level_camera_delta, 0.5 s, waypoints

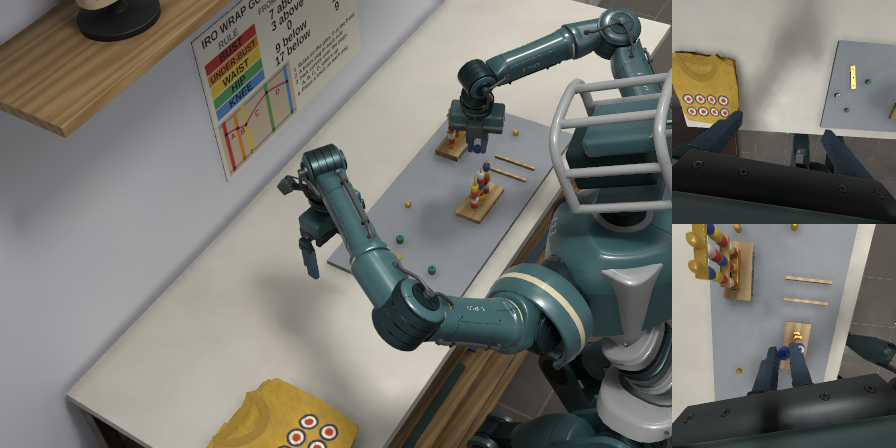R 174 1335 1486, 3 99 14, 97 1 -25, 16. L -121 1202 1086, 0 100 0, 68 0 73, 110. Base. Camera 2289, -7 72 69, 99 10 0

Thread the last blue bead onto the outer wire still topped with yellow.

R488488440499538500484 L500500500 B500500500
